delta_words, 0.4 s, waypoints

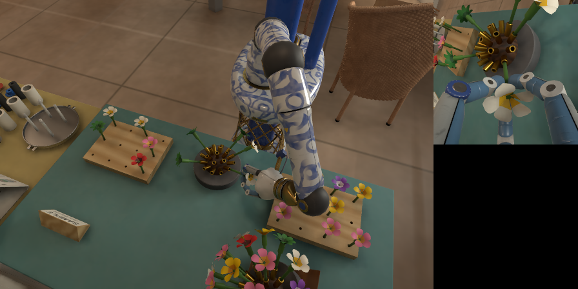R 80 745 428, -54 58 61, 51 80 -31, 8, tips 0 -10 145, 11 6 145, -12 6 145. Base. Camera 867, -1 81 59, 100 1 0

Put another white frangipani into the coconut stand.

R left 10 down 10 away 8 close 8t500502499i487498494m512498494 B500500500
